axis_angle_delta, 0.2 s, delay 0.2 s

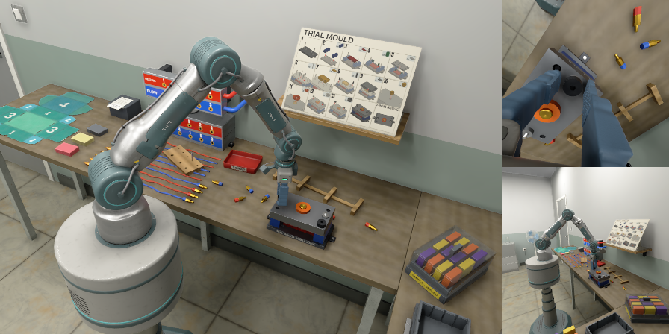R 544 -194 120, 6 5 -100, 77 64 8, 41. Camera -377 -811 1059, 62 51 -60, 65 -76 2

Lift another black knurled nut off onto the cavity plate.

position: 0.4 -1.8 0.0; rotation: 0.00 -0.01 -1.00 54.9
